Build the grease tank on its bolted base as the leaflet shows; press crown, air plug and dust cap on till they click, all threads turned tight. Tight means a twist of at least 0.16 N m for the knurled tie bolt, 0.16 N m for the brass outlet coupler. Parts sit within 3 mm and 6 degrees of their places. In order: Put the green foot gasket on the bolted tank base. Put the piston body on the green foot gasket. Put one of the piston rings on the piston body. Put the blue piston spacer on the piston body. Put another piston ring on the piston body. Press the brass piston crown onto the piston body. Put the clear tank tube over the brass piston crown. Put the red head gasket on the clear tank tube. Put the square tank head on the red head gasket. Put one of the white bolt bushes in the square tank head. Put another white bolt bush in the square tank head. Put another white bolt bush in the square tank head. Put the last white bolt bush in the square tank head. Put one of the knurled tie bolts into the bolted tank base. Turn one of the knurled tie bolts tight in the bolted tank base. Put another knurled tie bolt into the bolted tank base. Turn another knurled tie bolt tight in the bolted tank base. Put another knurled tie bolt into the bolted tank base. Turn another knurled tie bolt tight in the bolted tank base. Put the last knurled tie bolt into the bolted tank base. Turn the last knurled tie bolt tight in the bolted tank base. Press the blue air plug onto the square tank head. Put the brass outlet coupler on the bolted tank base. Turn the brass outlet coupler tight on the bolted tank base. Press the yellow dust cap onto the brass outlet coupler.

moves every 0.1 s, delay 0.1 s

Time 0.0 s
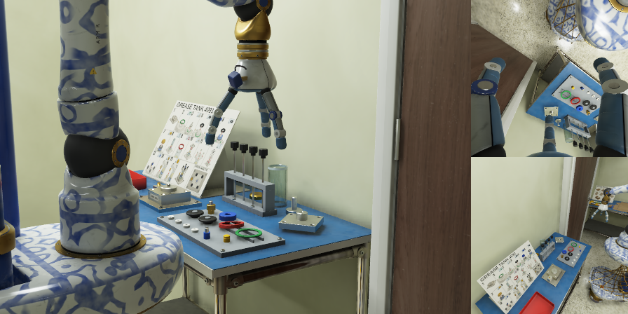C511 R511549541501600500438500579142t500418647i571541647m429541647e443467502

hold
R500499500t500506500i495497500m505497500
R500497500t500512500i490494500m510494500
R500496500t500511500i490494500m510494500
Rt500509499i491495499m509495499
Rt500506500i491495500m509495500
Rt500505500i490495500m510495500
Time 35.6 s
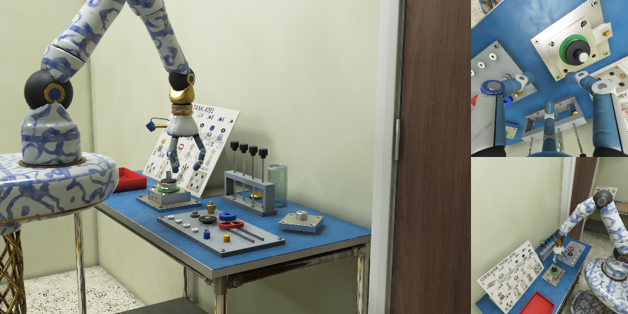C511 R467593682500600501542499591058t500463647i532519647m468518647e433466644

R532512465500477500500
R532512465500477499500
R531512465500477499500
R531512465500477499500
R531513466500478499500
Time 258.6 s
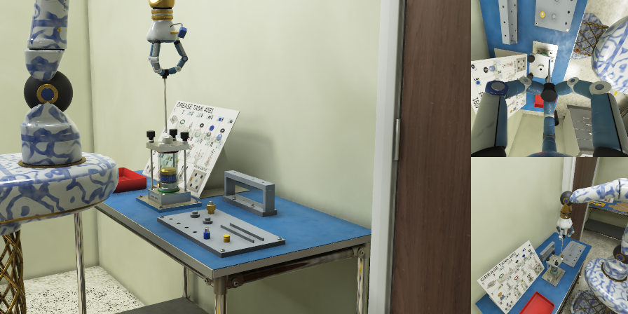C511 R452527684502600500403502476019t500482631i515509631m485508632e399450624

R497499501500497501500
R500499500
hold
hold
R500500500
R500503500
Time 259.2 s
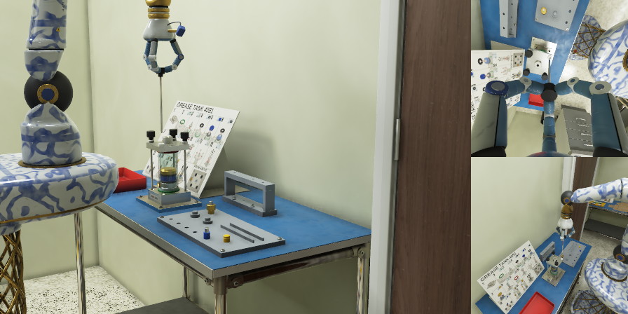C511 R450526684501600500405501470019t500482631i515509631m485508632e397450624

R499508500m523489481
R499512499
R500514499
R500513500
R500509500
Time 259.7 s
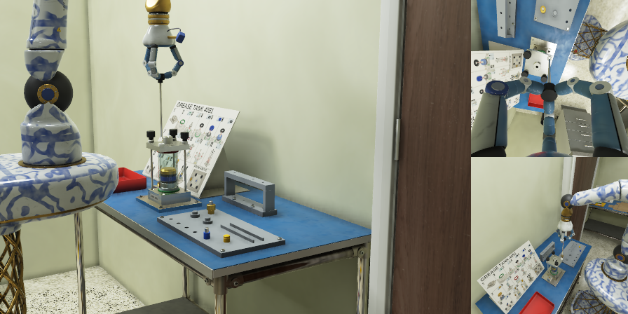C511 R450531684501600500404501470019t500482631i515509631m485508632e398450624

R500507500
R500506500
R500504500
hold
hold
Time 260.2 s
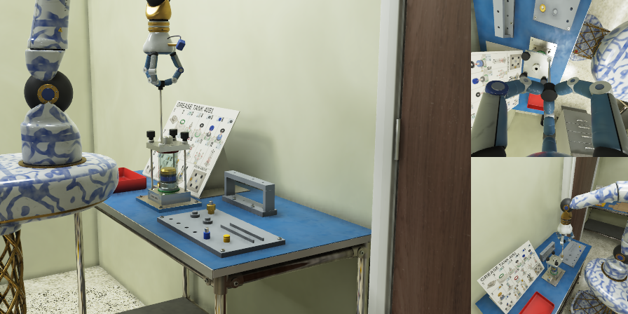C511 R450535684501600500404501470019t500482631i515509631m485508632e399450624

R500500500
hold
R500504499
R500511499
R500521500
R499530500
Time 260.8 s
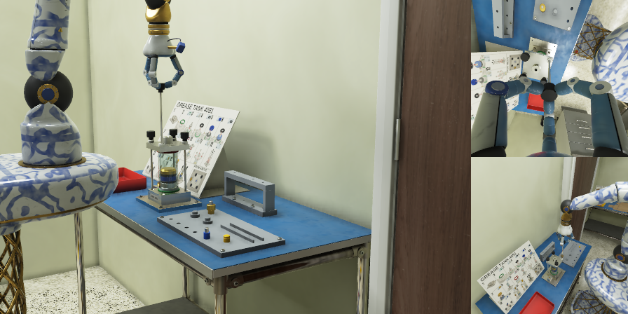C511 R450538684501600500405501470019t500482631i515509631m485508632e400451625

R499535499
R500535499
R500531500500501500500
R500524500
R499514499
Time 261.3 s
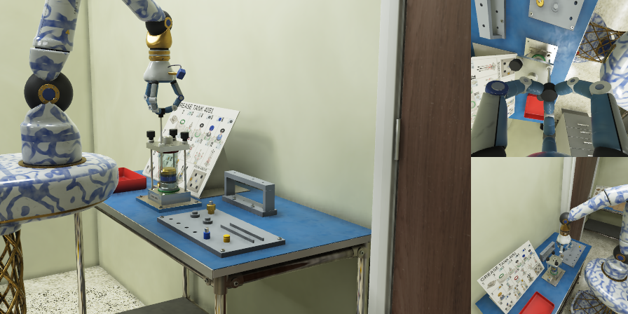C511 R450556684501600500404501471019t500482631i515509631m485508632e409452628

R499505499i480485482m524490481
R500501500
hold
hold
R500506501
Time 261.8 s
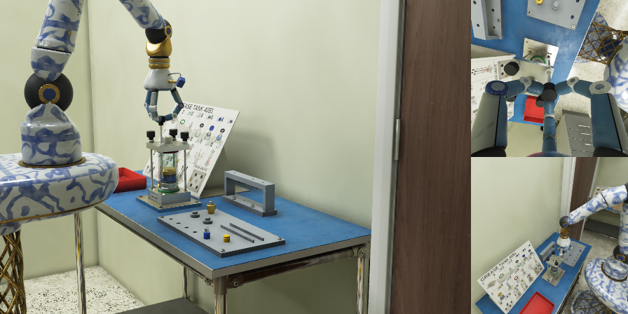C511 R450560684501600500404501471019t500482631i515509631m485508632e411453628

R500514501
R501520501
R500522500
R500517500
R500512500
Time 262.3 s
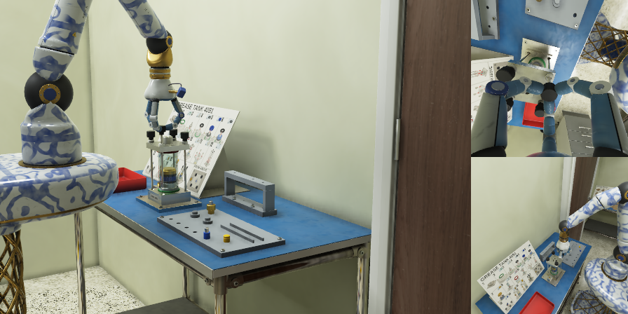C511 R450568684501600500404501471019t500482632i515509631m485508632e416455631

R500510500
R500508500
hold
hold
R500503499500513500500
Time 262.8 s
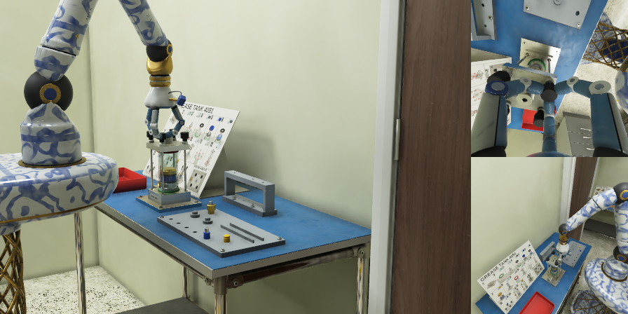C511 R450572685501600500404501471019t500482631i515508631m485508632e419456633

R500503499500529500500
R500502499500542500500
R501502499500551500500
R501501499500555500500
R501501500500556500500
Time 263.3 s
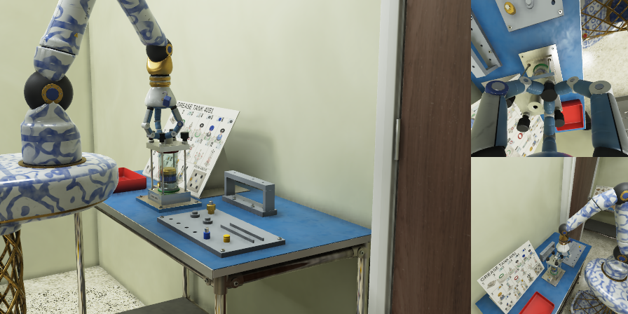C511 R450572685501600500405501530019t500482631i515508631m485508632e417456634

R501501499499557500500
R501501499499556500500
R501501499500556500500
R501501499500557500500
R501501499500557500500
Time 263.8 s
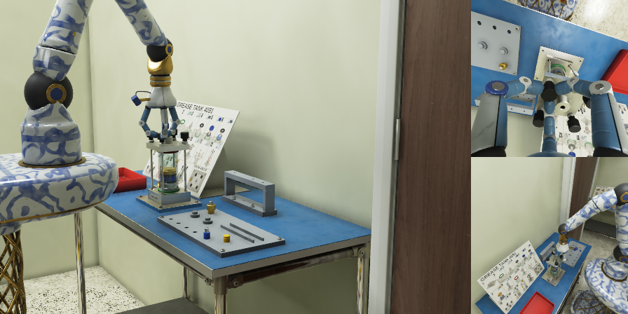C511 R450572685501600500480500598019t500482632i515508631m485508632e414455637

R500501499500556500500
R500501499500556500500
R500501499499557500500
R500501499499557500500
R500501499500556499500
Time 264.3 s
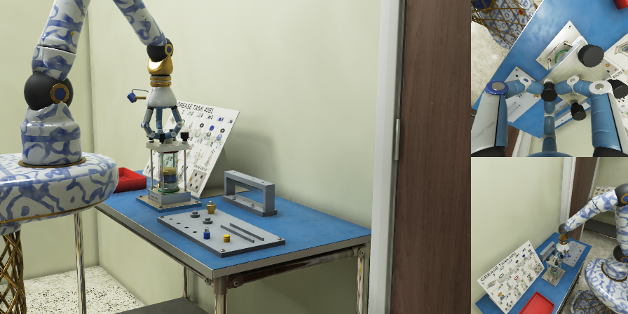C511 R450572685501600500578499563019t500482632i515508631m485508632e412455639

R500501499500556499500
R500501499500556500500
R500501500500556500500
R500501500500557500500
R501501500500556500500
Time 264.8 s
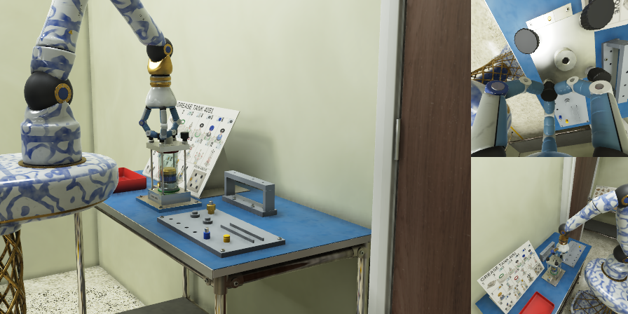C511 R450572685501600500593499462019t500482632i515508631m485508632e409455641

R501501500500556500500
R501501500500556500500
R501501500500557499500
R501501500500557499500
R502501500500552500500
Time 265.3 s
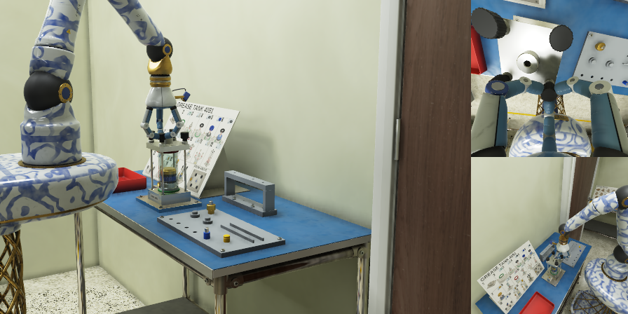C511 R450572685501600500521500402019t500482632i515508631m485508632e406455643

R502501500500533500500
hold
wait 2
Rt500509494i489493492m513494491
R501501500t500499500i499500500m501500500
R501501501500499500500i501500500m499500500
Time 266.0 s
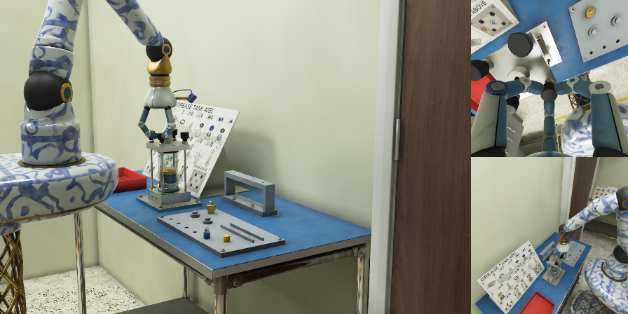C511 R450572685501600500461500408019t500482632i515508631m485508632e405456645

R501501501500496500500t500498500i501501500m499501500
R500501500500486500500t500498500i502500500m499501500
R500501500500474501500t500497500i502501500m499501500
R500500500500461501500t500495500i505502500m495504500
R500500500500450500500t500496501i505503501m494504500
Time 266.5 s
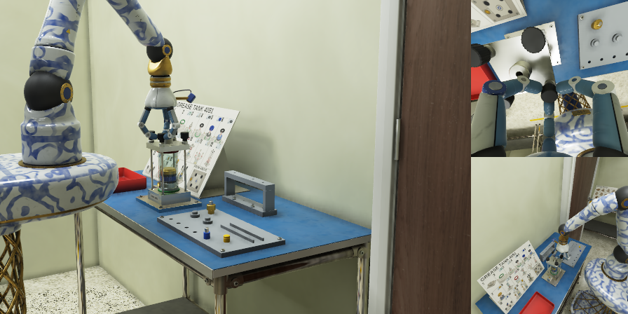C511 R450573685501600500490500400025t500478632i517510632m482510632e406456644

R500500500500445500500m496503500
R500500500500444501500
R500499500500445501500
R500499500500445500500m501500500
R500500500500445500500
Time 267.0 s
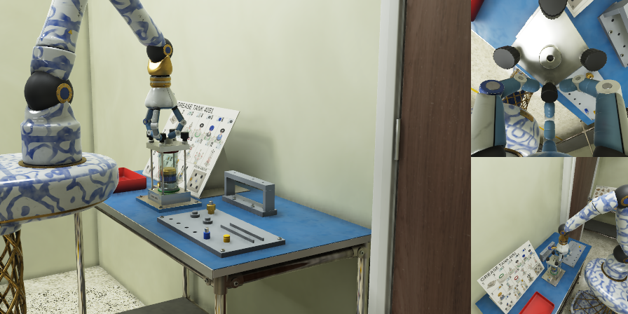C511 R450573685501600500582499443035t500475633i522513633m478513632e408455642

R500500500500445501500
R500500500500445501500
R500500499500445500500
R500500499500445500500
R500500500500444501500
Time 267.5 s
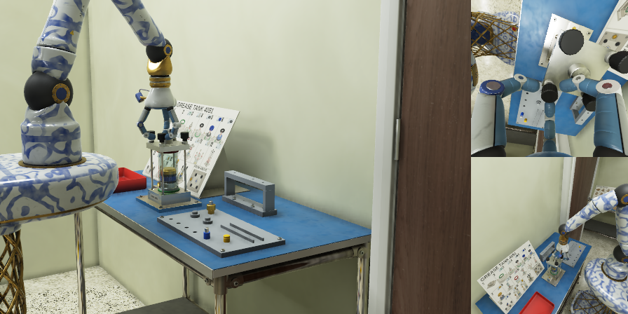C511 R450573685502600500589499545034t500475633i522513633m479513632e411455640

R500500501500444501500
R500500500500445500500
R500499499500445500500
R500499500500444500500
R501500500500444500500
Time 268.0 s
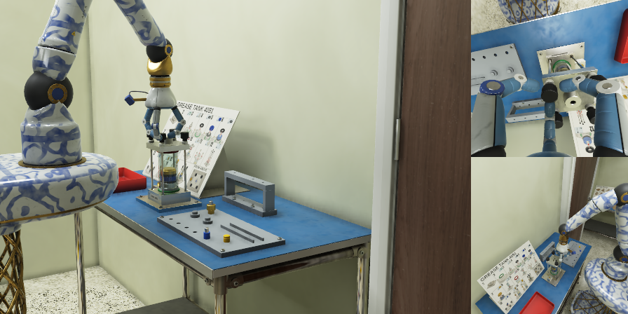C511 R450573685501600500503500600034t500475633i522513633m479513632e413455637

R500500500500445500500
R500500500500445500500
R500500500500444500500
R500500500500444500500
R500499500500445500500
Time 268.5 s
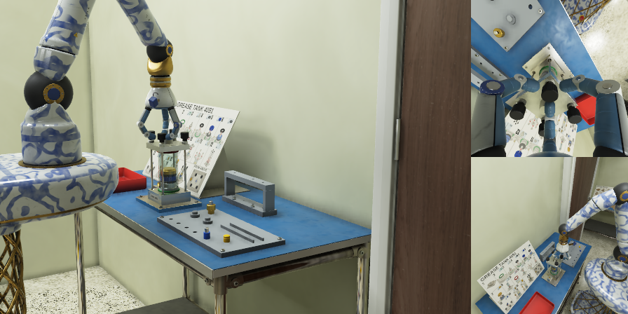C511 R450573685501600500413501550034t500475633i522513633m479513632e417456635

R500499499500445500500
R500500500500448500500
R500500500500469500500
R500500500500490500500
hold
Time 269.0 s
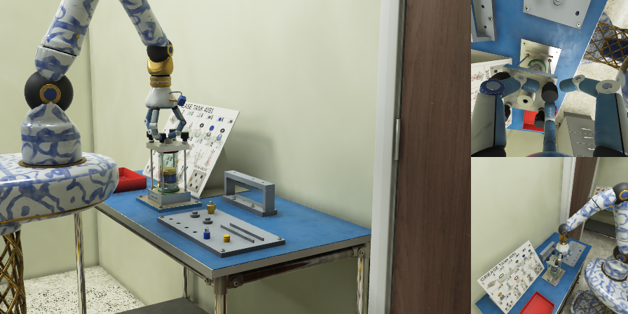C511 R450573685501600500404501471034t500475633i522513633m479513632e420456632

R500500500500500500500
Rt500503500i498498500m502498500
Rt500505500i496497500m504497500
R500500500500501500500i496497500
Rt500504500i495498500m504498500
R500499500500501500500t500503500i495498500m504498500
Rt500503500i495498500m504498500
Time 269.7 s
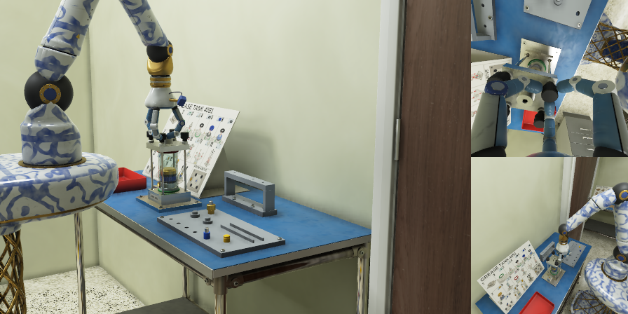C511 R450573685501600500404501471025t500480633i518510633m482510632e420456633

R500500500500503500500t500499500i499499499m500499500
R500500500500512500500t500506495i490494492m509495493
R500500500500522500500t500513490i482489484m518490485
R500500500500537500500t500517487i476487479m523486479
R501499500500550500500t500516489m521487481
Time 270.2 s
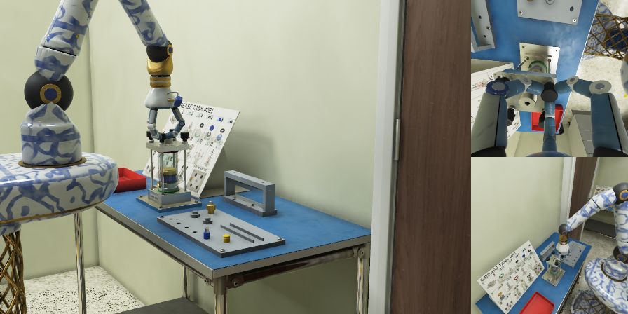C511 R450573685501600500401501489019t500482631i516508632m485509631e419456633

R501499500500555500500
R500499500500555500500i477489480m521486481
R500499500500556500500
R500499500500556500500
R500499500499556500500
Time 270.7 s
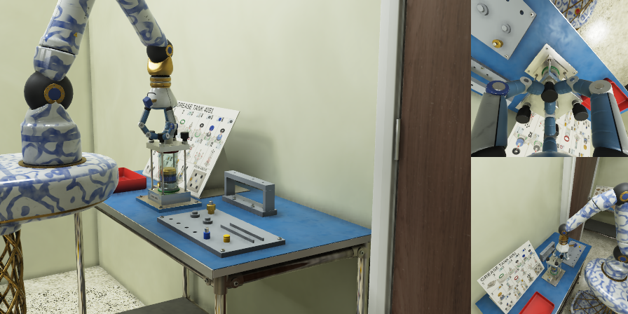C511 R450573685501600500440500580019t500483631i516508632m486509631e416456636

R500499500499556500500
R500499500500555500500
R500499500500556499500
R500499500500556499500
R500499500500556500500
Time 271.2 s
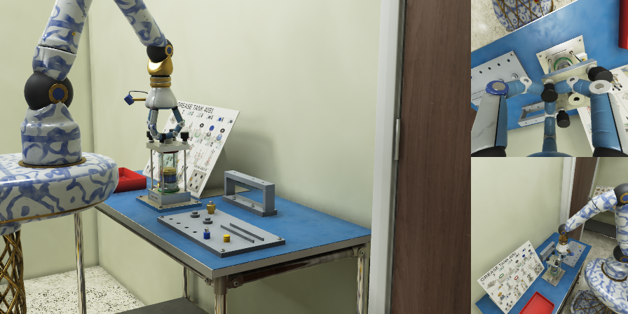C511 R450573685501600499542500591019t500482631i516508632m486509631e413455638

R500499500500556500500
R500499500500556500500
R500499500500557499500
R500499500500556499500
R500499500500556499500
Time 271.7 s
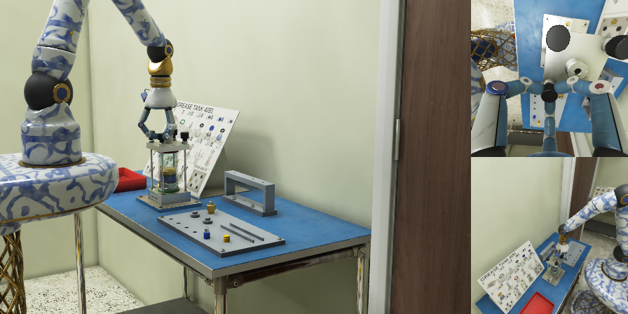C511 R450573685501600499600499505019t500482631i516508632m486509631e410455641

R500499500500556499500i476490480m521485480
R500499500500556500500
R500499500500556500500
R500499500500555499500
R500499500500556499500
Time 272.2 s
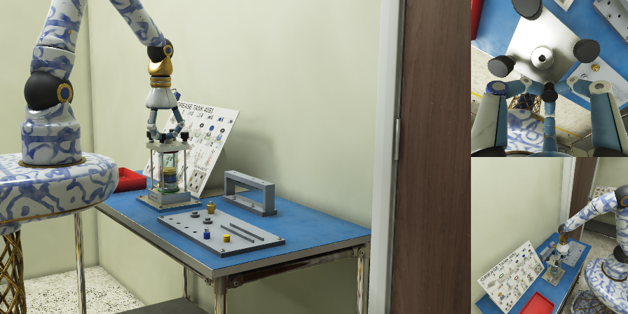C511 R450573685500600500551499414019t500483631i515508632m485509632e408456643

R500499500500556499500
R500499500500552499500
R500499501500532500500
R500499501500510500500
hold
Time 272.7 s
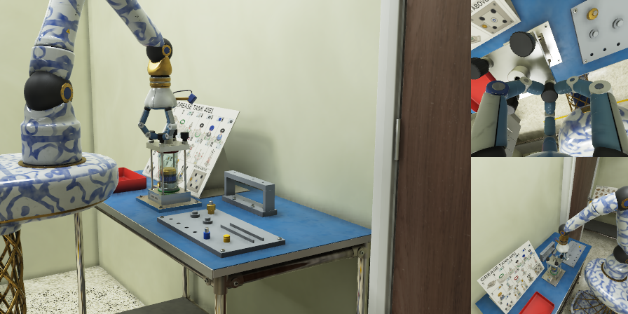C511 R450573685501600500463500407019t500483631i515508632m485509631e405456645

hold
R500499500t500512492i481492486m516488486
Rt500504498i493497496m506495496
R500499500500498500500t500499500i500500501m500500501
R500500500500495500500i501501500m499501500
R500500500500486500500t500498500i501501500m499501500
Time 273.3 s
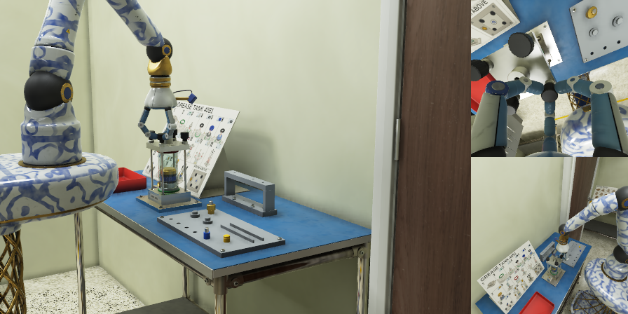C511 R450573685501600500463501407021t500481632i516508633m485510632e405456645

R500500499499475500500t500498499i502501499m498501499
R500500499499461500500t500494500i505502499m496503499
R500500500500450501500t500494501i506503500m495503500
R500500500500445501500t500496501i503503501m496502501
R500500500500444500500
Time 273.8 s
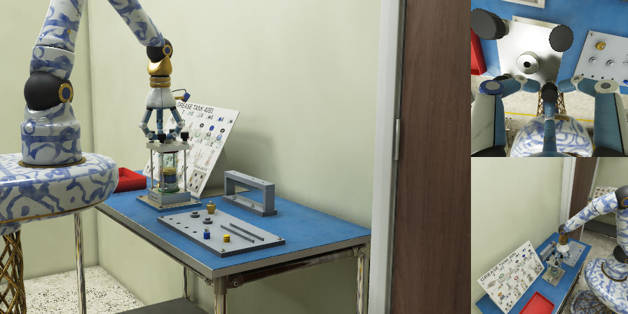C511 R450573685501600499531499405033t500475632i521511632m480513632e407456643

R500500500500445500500
R500500499500445501500t500501500
R501500499500445501500
R500500500500444501500
R500499500500444500500
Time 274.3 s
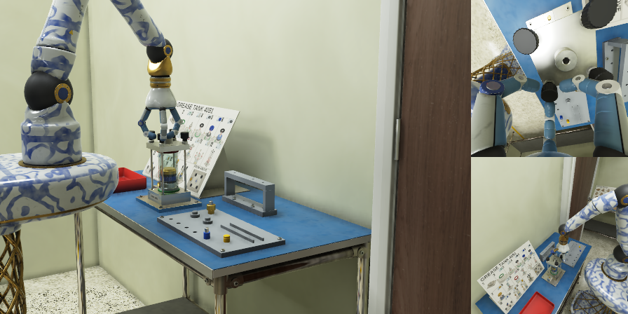C511 R450573685501600500598499482034t500475632i522513633m479513632e410455641

R500499500500444500500
R500500500500444501500
R500500500500445501500
R500500500500445500500
R500500500500444500500
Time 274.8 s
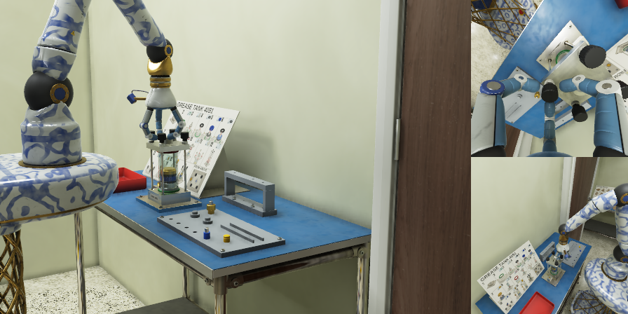C511 R450573685501600500563499578034t500475632i522513633m479513632e412455639

R500500500500444501500
R501499500500445501500
R500499500500445500500
R500500500500444500500
R500500500500444500500
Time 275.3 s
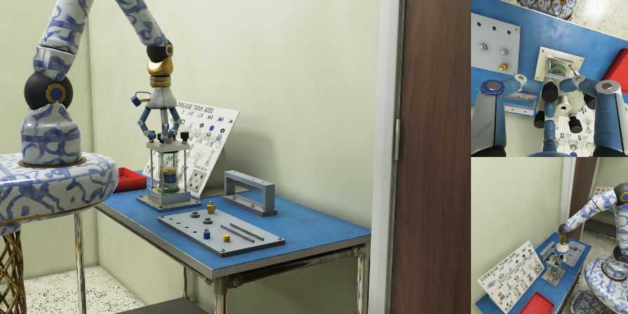C511 R450573685501600500461501592034t500475632i522513633m479513632e415455636

R500500500500444500500
R500500500500445500500
R500499500500445500500
R500499500500445500500
R500500500500449500500
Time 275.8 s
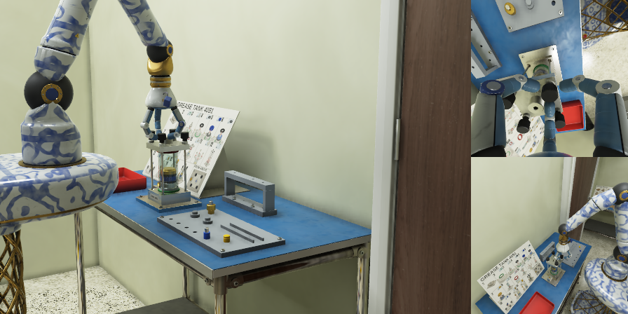C511 R450573685501600499400501509034t500475632i522513633m479513632e418456634

R500500500500468500500
hold
hold
hold
Rt500505500i496497500m504497500
hold
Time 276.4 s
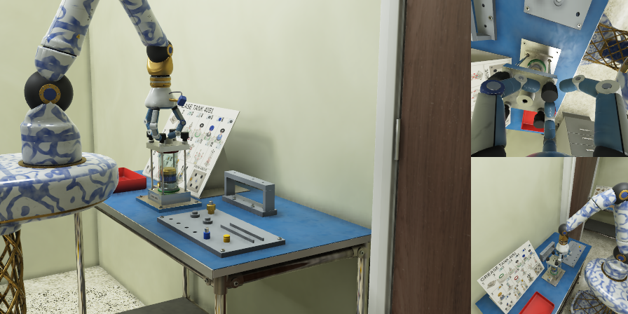C511 R450573685501600499404501470034t500475632i522513633m479513632e420456632

Ri495497500m504497500
R500500500500501500500t500503500i495497500m504498500
R500500500500502500500t500503500i495497500m504498500
R500500500500503500500t500503500i499500499m501500500
R501500500500511500500t500502498i494497496m505497497
